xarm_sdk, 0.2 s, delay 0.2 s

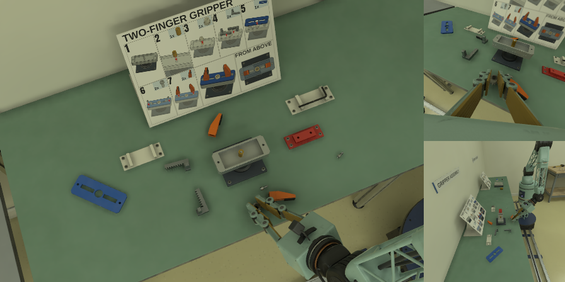R 737 428 40, 74 -24 -63, -31 -95 0, 20. Base. Camera 680 740 1244, 20 -31 -93, -85 -52 -1
arm.set_servo_cartesian([737.1, 428.4, 39.9, 179.8, -50.8, -17.9])
arm.set_gripper_position(96)
base.move(0.0, 0.0, 0.0)

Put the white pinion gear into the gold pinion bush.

arm.set_servo_cartesian([737.7, 428.0, 45.1, 179.7, -50.8, -17.9])
arm.set_gripper_position(0)
